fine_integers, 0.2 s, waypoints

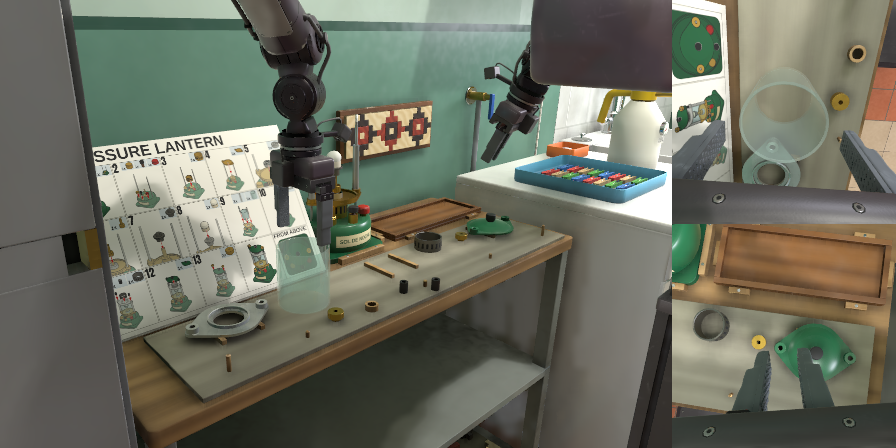R 396 -238 193, 41 9 -91, 22 -98 0, 23. L 410 250 140, 0 0 -100, -100 3 0, 101. Base. Camera -243 740 433, 72 -61 -33, -65 -76 0
39638,-23847,19311,-30028,-3305,-6658,2282,41035,25044,13976,-21859,22544,46,10116,0,0,0

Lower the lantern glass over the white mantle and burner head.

39637,-23833,19315,-30016,-3300,-6660,2282,41011,24983,12913,-21874,22531,45,10116,-4,7,-3
